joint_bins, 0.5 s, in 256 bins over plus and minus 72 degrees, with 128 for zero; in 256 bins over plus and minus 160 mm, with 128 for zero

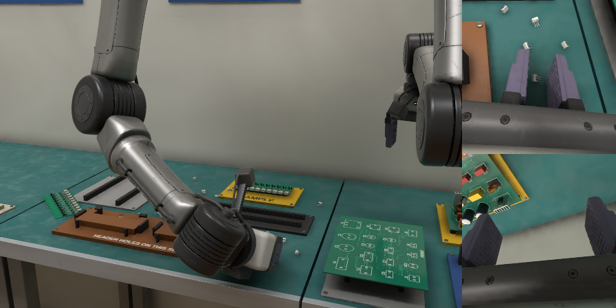R joints -31 4 -3 138 -1 -99 20, 215 -239 953, 13 -4 -99, 26 97 0, 94. L joints -10 12 -117 77 -73 -95 -66, -58 -8 823, 85 -24 -47, -27 -96 0, 23. Torso joints 541. Base. Camera -724 -172 1186, 91 31 -28, 32 -95 0

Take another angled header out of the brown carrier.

128 128 128 128 128 128 128 255 128 131 129 137 129 127 123 60 128 128 128 128
